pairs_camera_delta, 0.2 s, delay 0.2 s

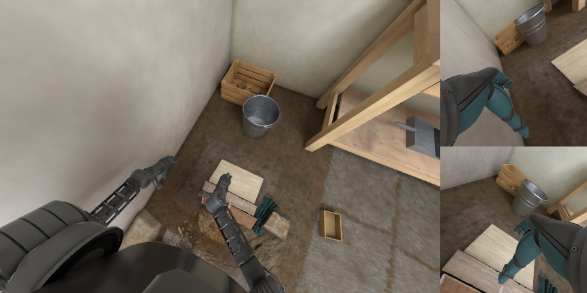R 11 225 876, 0 36 93, 42 -84 33, 96, tips 15 -12 123, 21 106 124, 4 106 125, -13 107 122. L -303 136 887, 0 36 93, -42 84 -33, 96, tips 15 12 123, 21 -106 124, 4 -106 125, -13 -107 122. Base. Camera 1165, 0 -36 -93

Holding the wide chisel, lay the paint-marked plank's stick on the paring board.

R: position x=+0 y=+0 z=+0 | L: position x=+1 y=+0 z=+0 | base forward=-10 left=+0 turn_left=-2.5
